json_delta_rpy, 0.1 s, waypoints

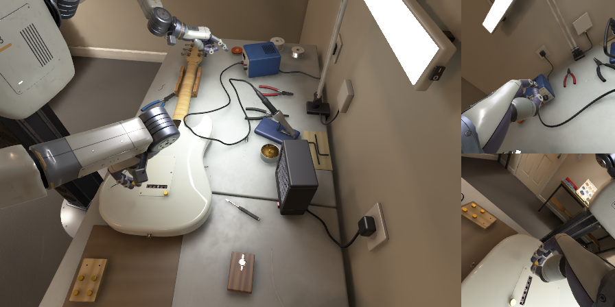R 438 -142 126, 0 0 -100, -97 -26 0, 3, tips 15 37 124, 24 54 125, 6 56 125, -10 43 56, -22 42 51. L 430 464 138, 32 20 -93, -79 -48 -37, 0, tips 33 -78 94, 29 -110 121, 5 -40 64, -10 -37 59, -22 -37 54. Base. Camera 791 -405 716, -19 58 -79, 95 31 0

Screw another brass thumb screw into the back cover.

{"right": {"position": {"x": 7.8, "y": 36.0, "z": 0.3}, "rotation": {"roll": 0.1, "pitch": -0.1, "yaw": 5.7}, "grip": 0.00, "thumb": {"thumb_x": 1.6, "thumb_y": 8.1, "thumb_z": -2.8}, "index": {"index_x": -1.3, "index_y": -4.8, "index_z": -1.8}, "middle": {"middle_x": 0.7, "middle_y": -3.6, "middle_z": -2.2}, "ring": {"ring_x": 0.2, "ring_y": -0.5, "ring_z": 0.2}, "little": {"little_x": 0.8, "little_y": -1.1, "little_z": 1.2}}, "left": {"position": {"x": 0.4, "y": 0.2, "z": 0.1}, "rotation": {"roll": -0.3, "pitch": -0.2, "yaw": 0.0}, "thumb": {"thumb_x": 0.3, "thumb_y": -0.2, "thumb_z": 0.3}, "index": {"index_x": -0.1, "index_y": -0.4, "index_z": -0.3}, "middle": {"middle_x": 0.0, "middle_y": 0.0, "middle_z": -0.1}, "ring": {"ring_x": -0.1, "ring_y": -0.1, "ring_z": -0.1}, "little": {"little_x": 0.2, "little_y": 0.1, "little_z": 0.3}}, "base": {"forward": 0.0, "left": -0.1, "turn_left": 0.0}}
